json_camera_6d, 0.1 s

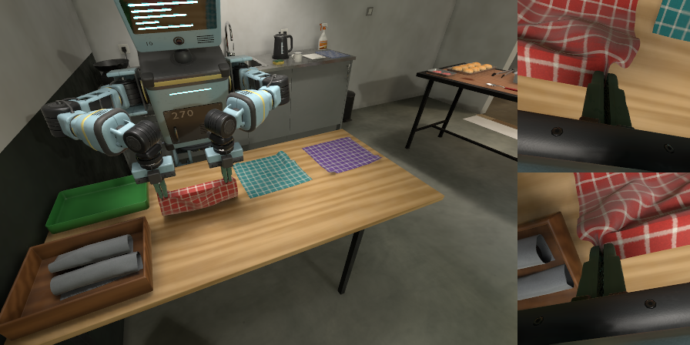R -306 66 791, 2 78 63, 94 -22 25, 3. L -107 19 848, 1 77 64, 94 -23 26, 3. Base. Camera 681, -4 -81 -59
{"right": {"position": [-0.306, 0.066, 0.791], "rotation": [-0.337, -0.587, 0.736, 0.942, -0.224, 0.252], "gripper": 0.003}, "left": {"position": [-0.107, 0.019, 0.848], "rotation": [-0.344, -0.594, 0.727, 0.939, -0.230, 0.257], "gripper": 0.003}, "base": [0.000, 0.000, 0.000]}

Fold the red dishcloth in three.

{"right": {"position": [-0.312, 0.060, 0.803], "rotation": [-0.337, -0.587, 0.736, 0.941, -0.222, 0.253], "gripper": 0.006}, "left": {"position": [-0.113, 0.010, 0.860], "rotation": [-0.344, -0.594, 0.727, 0.939, -0.231, 0.256], "gripper": 0.005}, "base": [0.000, 0.000, 0.000]}
